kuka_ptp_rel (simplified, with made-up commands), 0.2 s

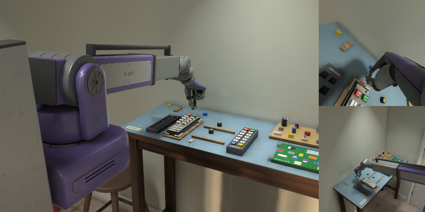R joints -7 81 191 -12 -48 10, 809 75 62, -5 -11 -99, 100 0 -5, 0, tips 15 37 122, 16 63 122, 7 32 72, -8 28 66, -17 30 58. Torso joints 681. Base. Camera -411 -571 559, 78 53 -34, 55 -83 -3

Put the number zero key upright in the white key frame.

PTP_REL {A1 -1.79, A2 -0.08, A3 -17.0, A4 -8.37, A5 -6.74, A6 21.09}
GRIP(0.4)
